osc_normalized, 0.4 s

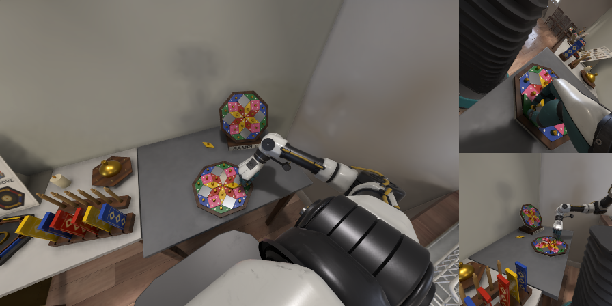R 309 -309 824, 1 3 -100, 1 100 3, 0, tips 17 36 124, 17 58 125, 7 45 63, -10 43 56, -22 42 51. Base. Camera 74 -47 1435, 53 -37 -76, -55 -84 2

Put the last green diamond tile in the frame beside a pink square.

[-0.003, 0.004, 0.034, -0.005, 0.001, 0.000, 1.00, 0.000, 0.000, 0.000, 0.000, 0.000, 0.000, 0.000, 0.000, 0.000, 0.000, 0.000, 0.000, 0.000, 0.000, 0.000, 0.000, 0.000, 0.000]
